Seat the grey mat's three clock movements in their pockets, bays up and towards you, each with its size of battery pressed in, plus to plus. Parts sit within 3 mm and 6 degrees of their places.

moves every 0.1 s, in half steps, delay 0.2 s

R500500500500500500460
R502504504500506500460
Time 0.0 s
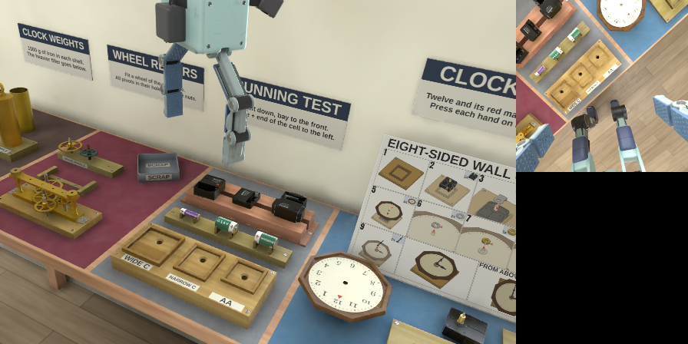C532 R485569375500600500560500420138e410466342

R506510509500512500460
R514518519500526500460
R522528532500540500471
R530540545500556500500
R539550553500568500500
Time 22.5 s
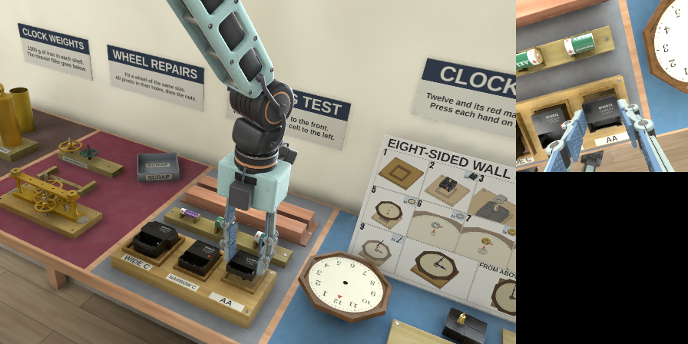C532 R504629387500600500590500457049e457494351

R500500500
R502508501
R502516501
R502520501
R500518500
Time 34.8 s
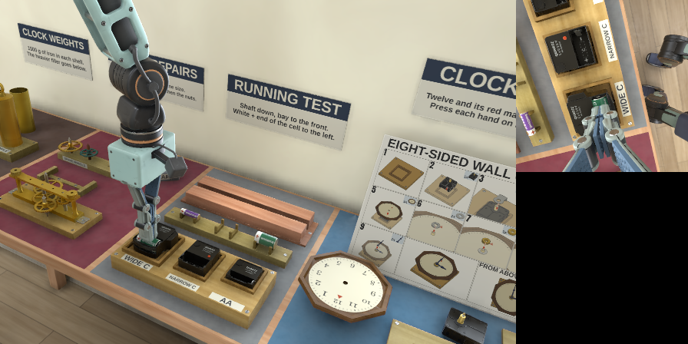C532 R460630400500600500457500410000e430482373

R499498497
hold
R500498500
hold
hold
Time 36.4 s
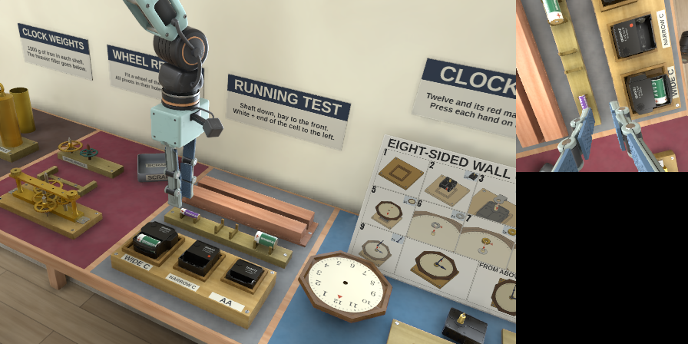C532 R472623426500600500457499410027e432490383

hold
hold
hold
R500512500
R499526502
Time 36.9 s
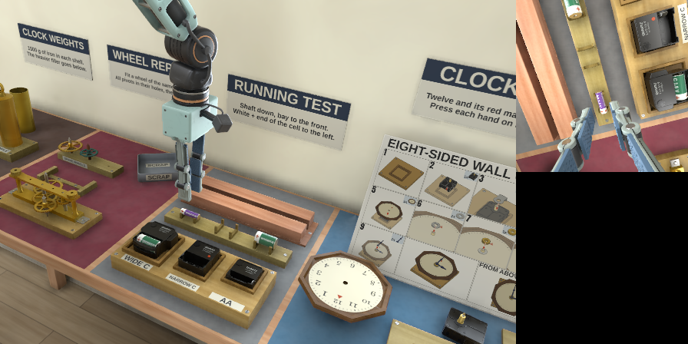C532 R474624429500600500457500410027e432491384

R499546502
R499558502
R499552502
R500534500
R500516500
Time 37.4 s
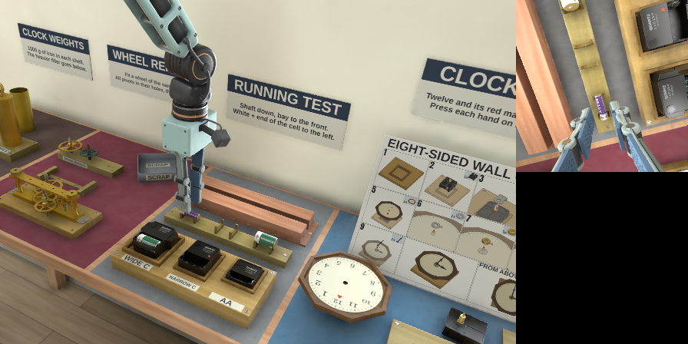C532 R474634429500600500457500410027e436497389

hold
hold
hold
R500500500500500500482
hold
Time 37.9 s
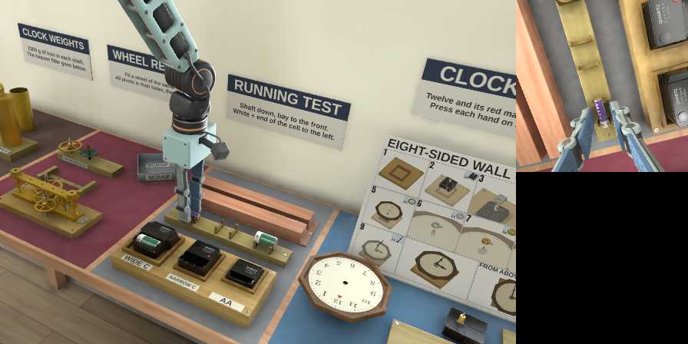C532 R474637430500600500457500410027e436499390

hold
hold
hold
hold
R500500500500500500497
hold
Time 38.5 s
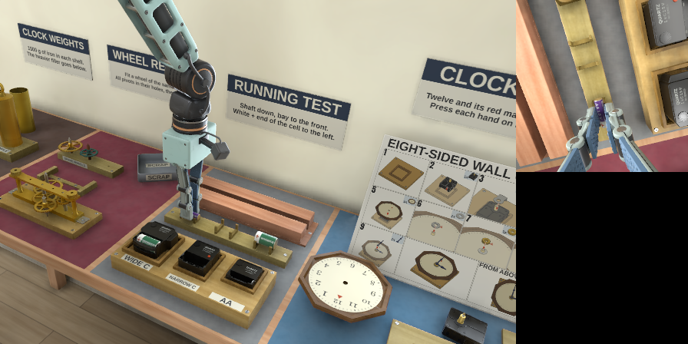C532 R474638430500600500457500410011e436499390

hold
hold
hold
R500486500
R501466498
R502440494
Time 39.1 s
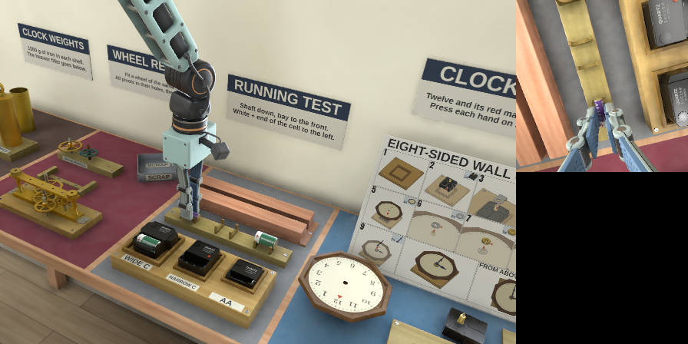C532 R474637430500600500457500410011e436498389

R508426484
R526440458
R544468428
R552488412
R555496409
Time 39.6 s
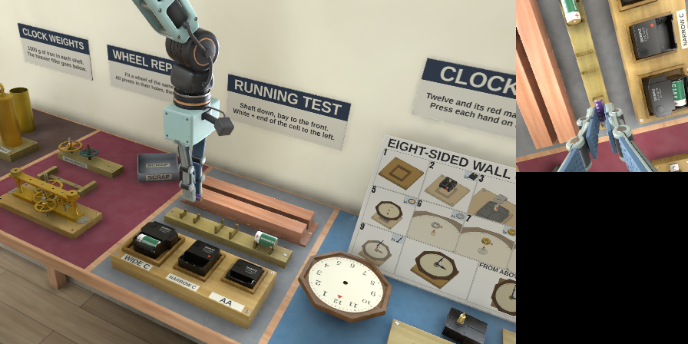C532 R478623423500600500457501410011e434489380

R553500408
R553502408
R555500409e533498452
R555502412
R546518425498500499500
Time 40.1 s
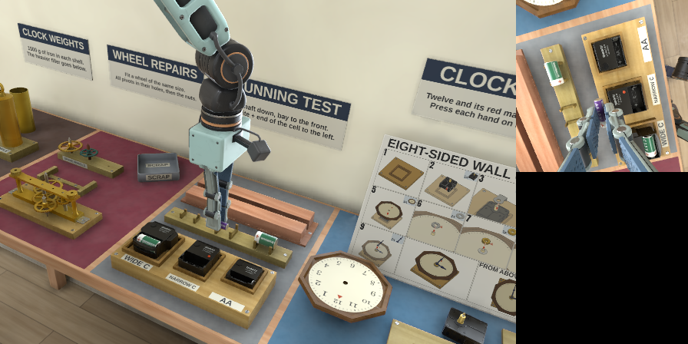C532 R494622396500600501457501410011e442487367

R534536443
R517540471
R506534492
R499520502
hold
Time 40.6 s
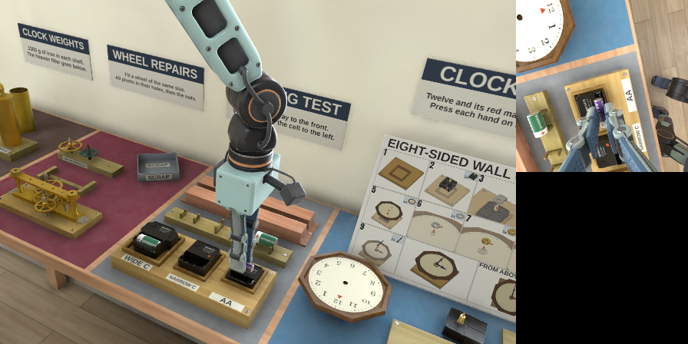C532 R502629383500600500457500410011e450491363

R498500499
hold
R500500500
R500504500
R500510500
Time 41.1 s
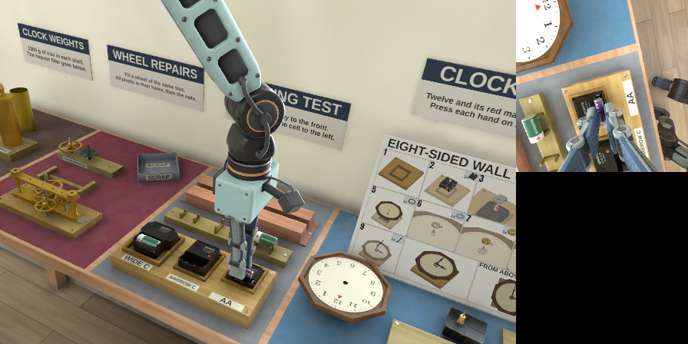C532 R502630383500600500457500410011e451492363

R500512500
R500510500
hold
hold
hold
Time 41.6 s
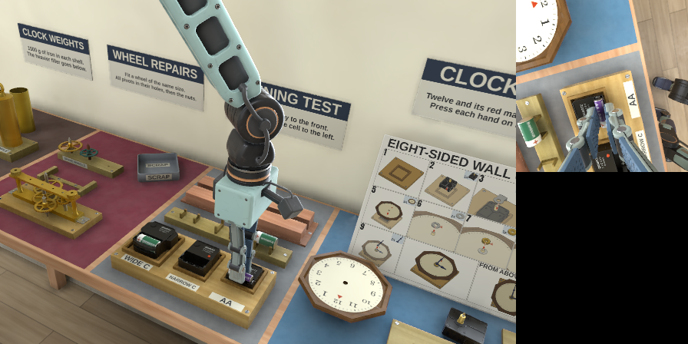C532 R502633383500600500457500410011e452493364

R500500500500500500508
hold
hold
hold
hold
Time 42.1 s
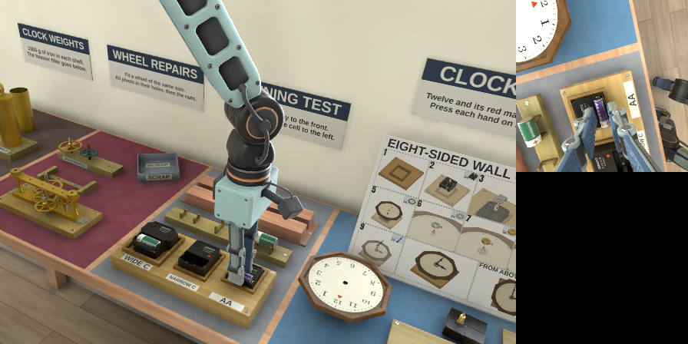C532 R502633383500600500457500410019e452493364

R500496500
R500490500
R500486500
R501486498
R501490498
hold
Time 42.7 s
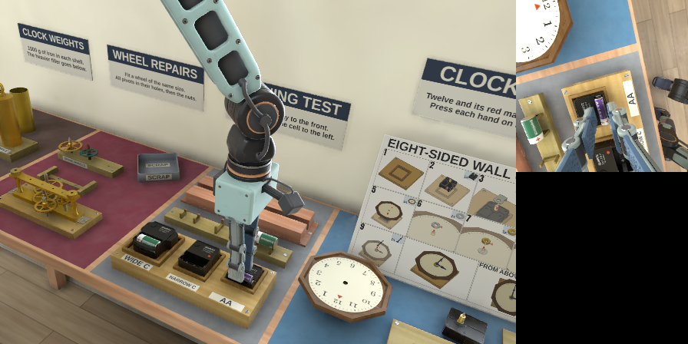C532 R502630383500600500457500410019e450492363

hold
R500500500500500500481
hold
hold
hold
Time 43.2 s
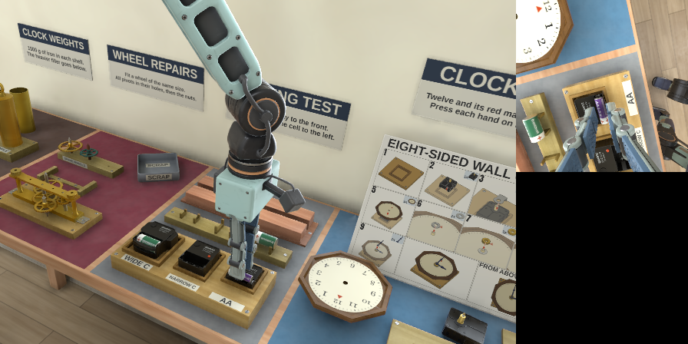C532 R502630383500600500457500410007e450491363

hold
R500506500
R500514500
R500518500
R500520500
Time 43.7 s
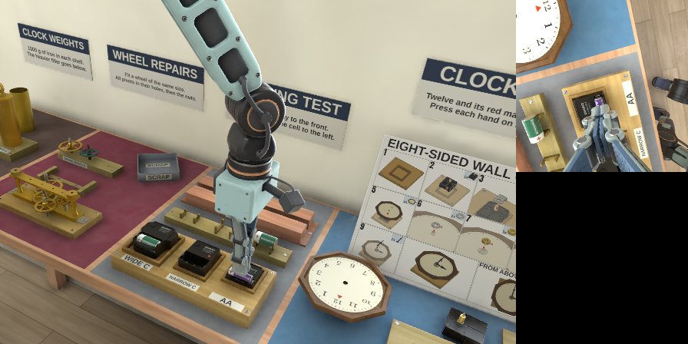C532 R502631383500600500457500410000e451492363

R500524500
R500528500
R498524499
hold
R498508499
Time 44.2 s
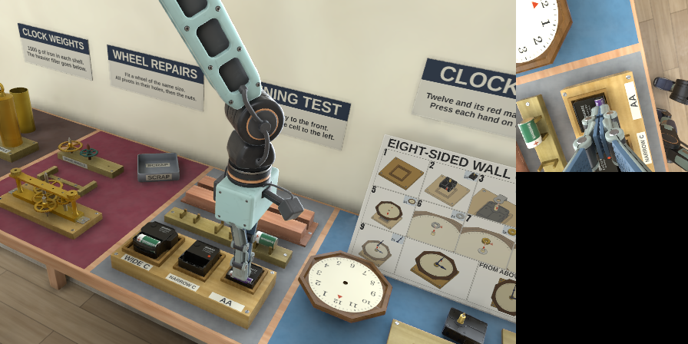C532 R502634383501600500457501410000e452494364

R498500499
R498498499
hold
hold
R500484500500500500538
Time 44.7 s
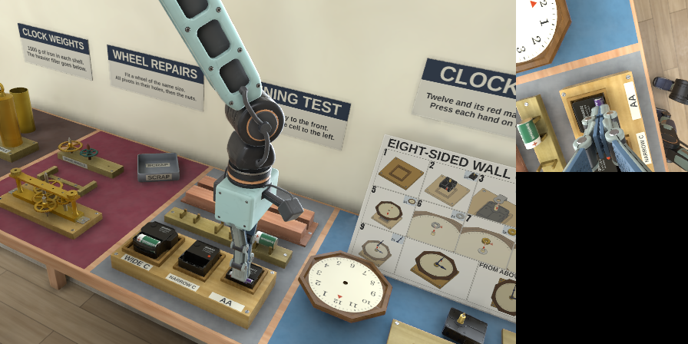C532 R502633383500600500457500410000e452494364

R501466503
R505446513
R513438531
R524462560
R535494587
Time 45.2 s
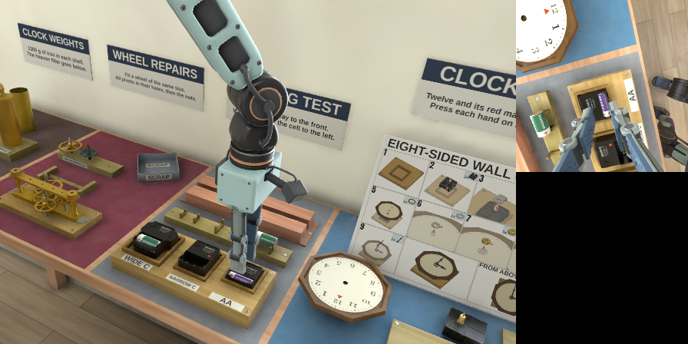C532 R503623386500600500457500410038e447489363

R539512596
R537512588
R527508564
R518506541
R508502520
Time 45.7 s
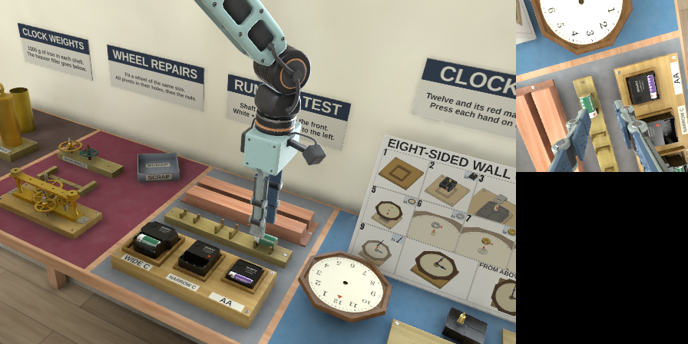C532 R512623408500600499457499410038e452499375

hold
hold
hold
R500512500
R502526501
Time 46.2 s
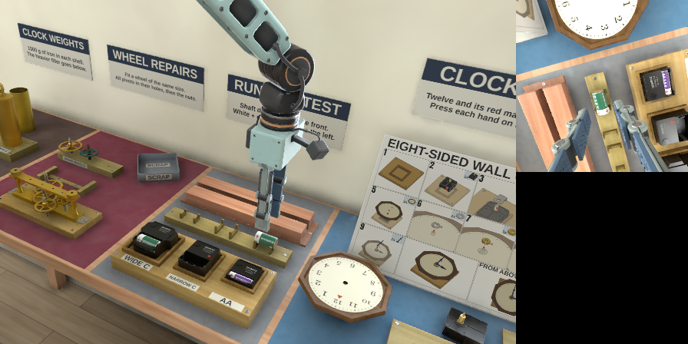C532 R513624411500600500457500410038e452501376

R502542501
R502550501
R502544501
R500530500
R500514500
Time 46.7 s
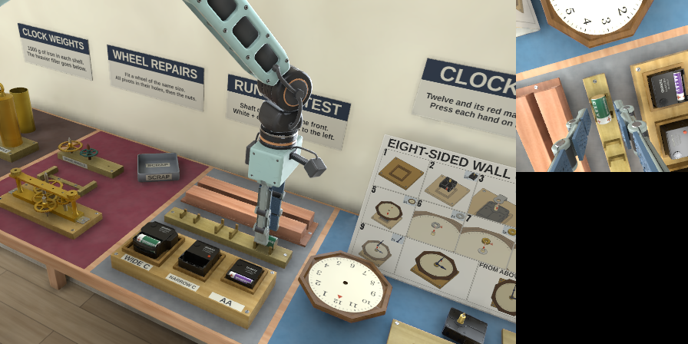C532 R514634411500600500457500410038e456507378

hold
hold
hold
R500500500500500500480
hold
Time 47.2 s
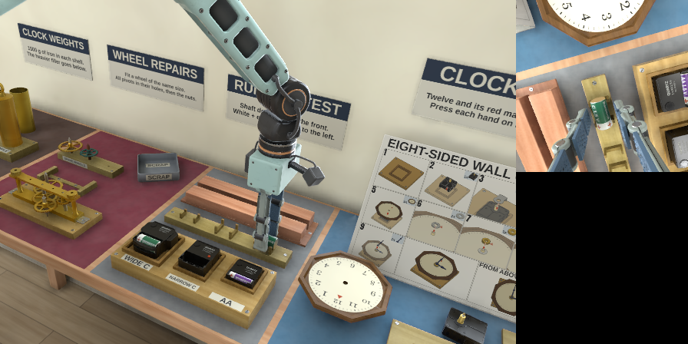C532 R514636411500600500457500410038e456508378

hold
hold
hold
hold
hold
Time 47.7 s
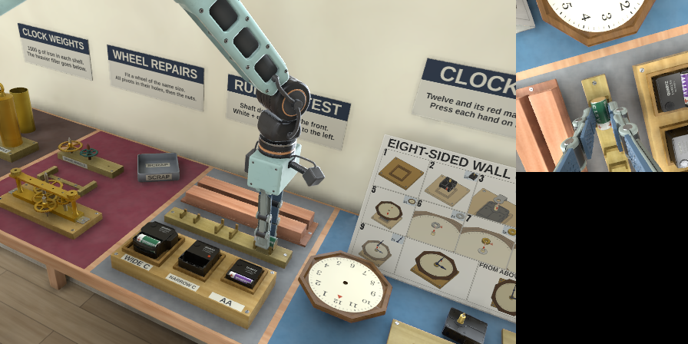C532 R514636411500600500457500410022e456508378

hold
R500488500
R500472500
R498446499
R492432494
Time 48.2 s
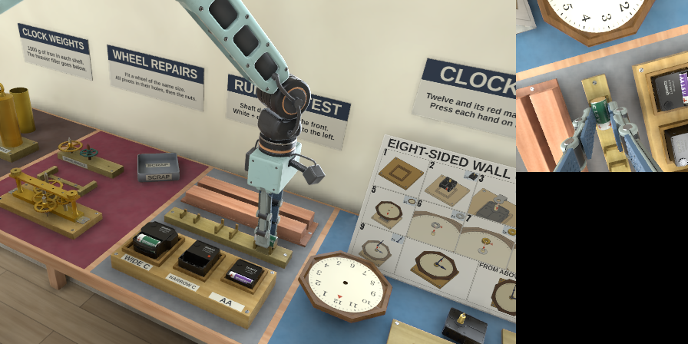C532 R513632411500600500457500410022e455506378

R466440479
R439460461
R424480451e459440465
R419494448
R418500447
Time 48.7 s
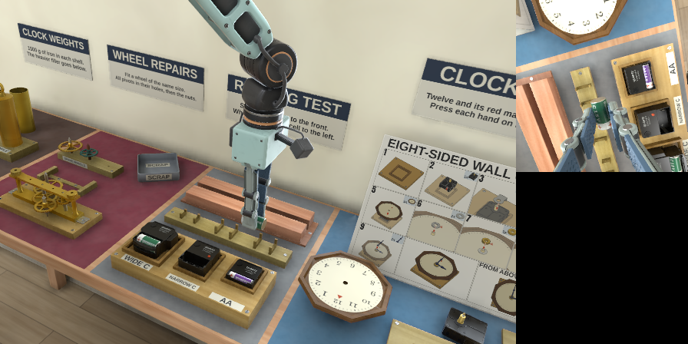C532 R500620402501600500457501410022e445491371

R419502448
R431512456
R448524467
R470530480
R490528493
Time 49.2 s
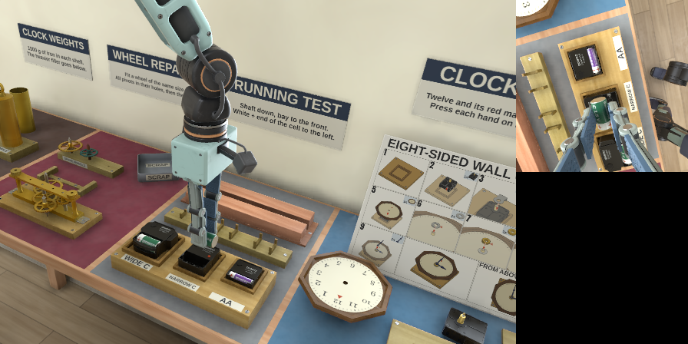C532 R483623391501600500457501410022e437482365

R498518499
hold
hold
hold
hold
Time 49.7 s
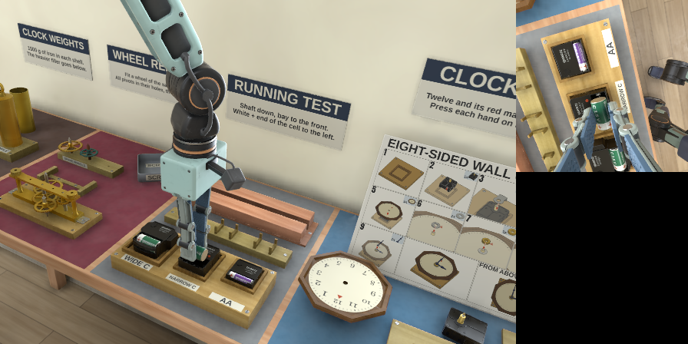C532 R481627390500600500457500410022e439484366

R500508500
R500516500
R502518501
R500514500
hold
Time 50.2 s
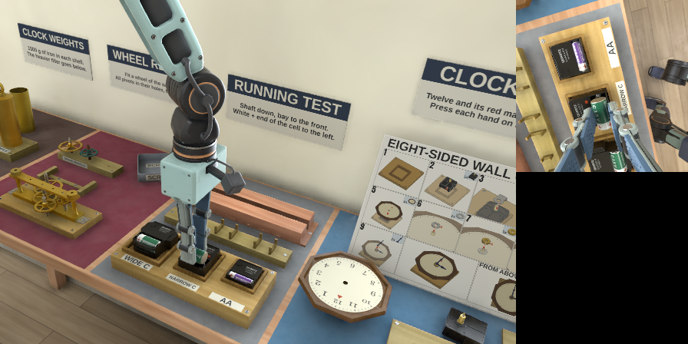C532 R481630390500600500457500410022e440485367

hold
R500504500500500500510
R500504500500500500508
hold
hold
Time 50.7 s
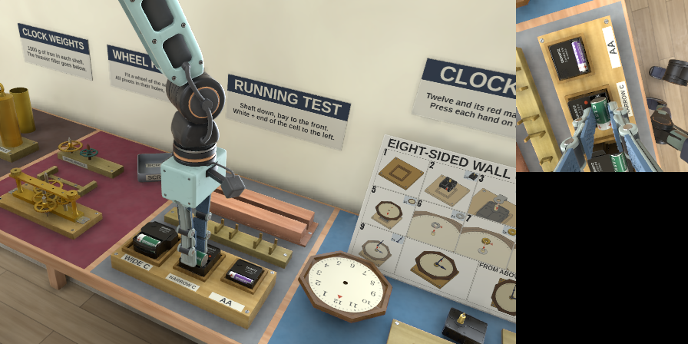C532 R482631390500600500457500410030e441486367

R500498500
R500490500
R498482499
R498478499
R500478500
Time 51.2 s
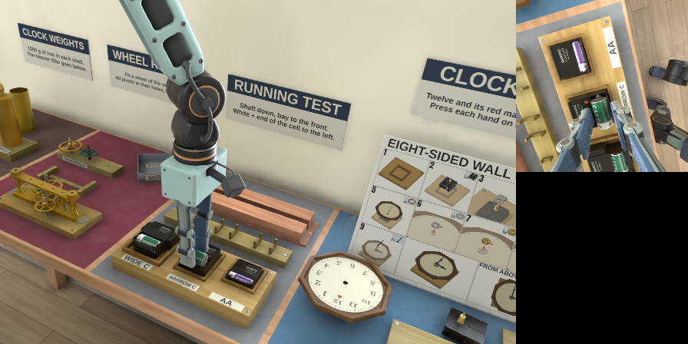C532 R481628390501600500457500410030e440485367

R500488500
hold
hold
hold
R500500500500500500470
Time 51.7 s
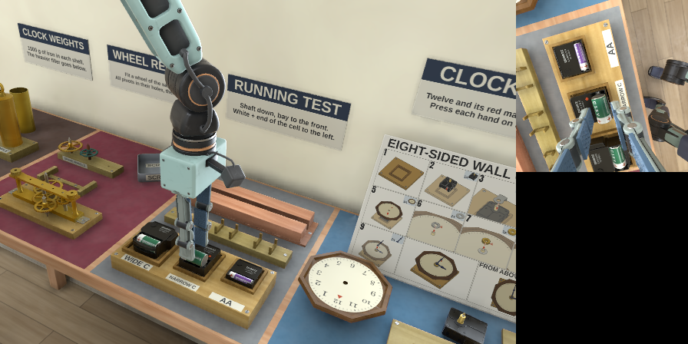C532 R481626390500600500457500410030e438483366

hold
hold
hold
hold
hold
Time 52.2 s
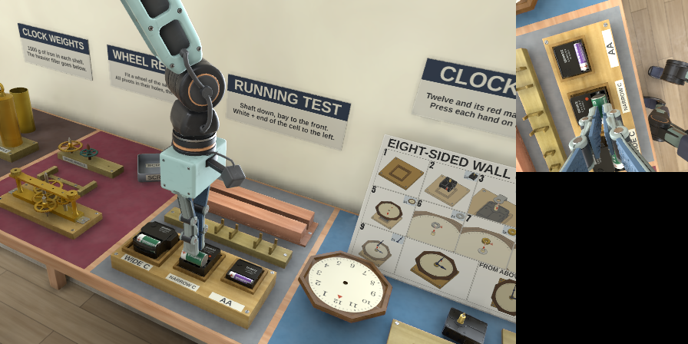C532 R481626390500600500457500410000e438483366

R500502500
R500510500
R500516500
R502520501
R500522500
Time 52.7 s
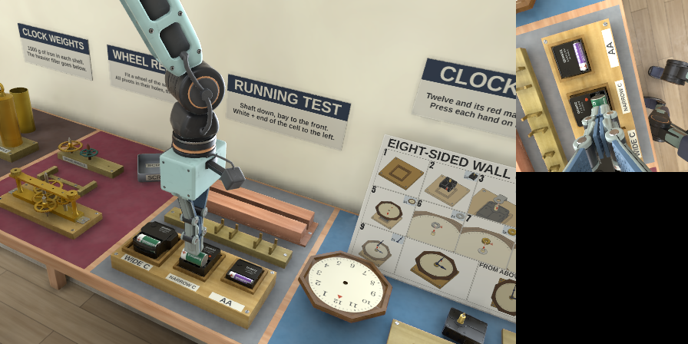C532 R481628390500600500457500410000e439484366

R498528499
R498524499
R498522499
R497514498
R497504498
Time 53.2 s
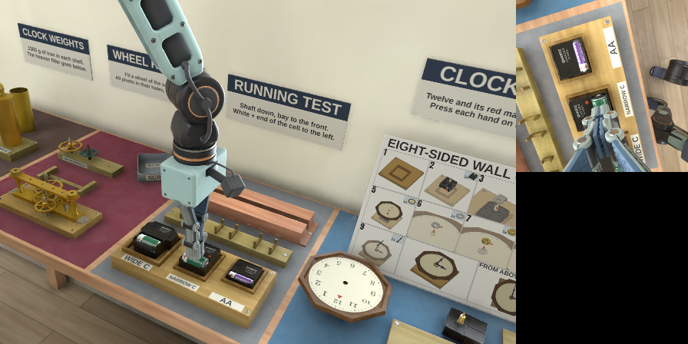C532 R482630390501600501457501410000e441486367

R497498498
hold
hold
hold
R500486500500500500540
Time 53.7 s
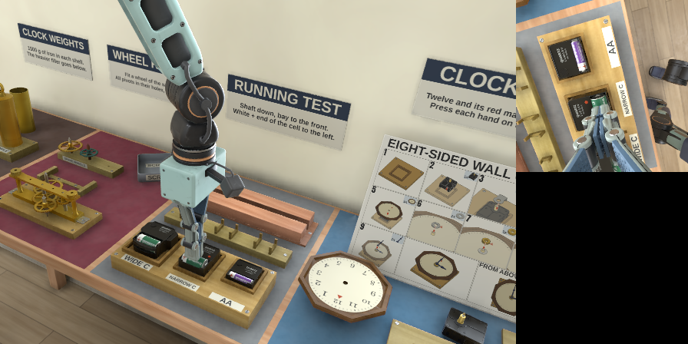C532 R481630390500600500457500410000e440485367

R502470501500500500540
R501446503500500500540
R501426506500500500540
R500418507499500502540
R500422510499500502540
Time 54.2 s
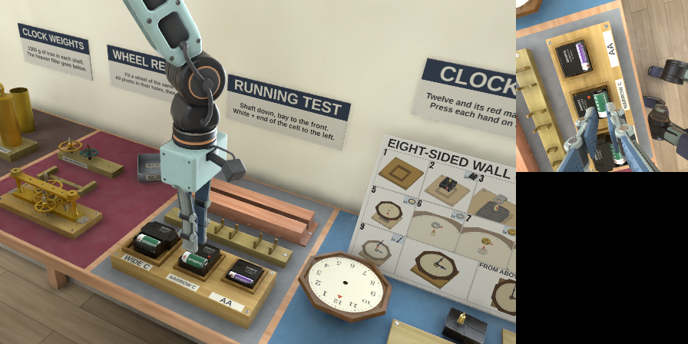C532 R481619391501600500457501410029e434480364

R502442508500500500540
R502462504500500500540
R502482501499500502540
R502496501500500500540
R500502500500500500538
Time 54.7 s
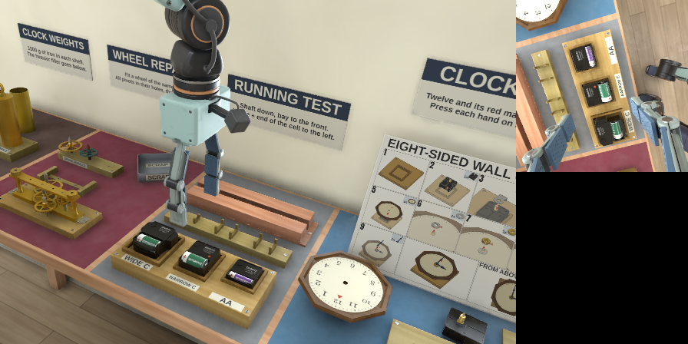C532 R482605392500600500457500410100e426475359

hold
hold
hold
hold
hold
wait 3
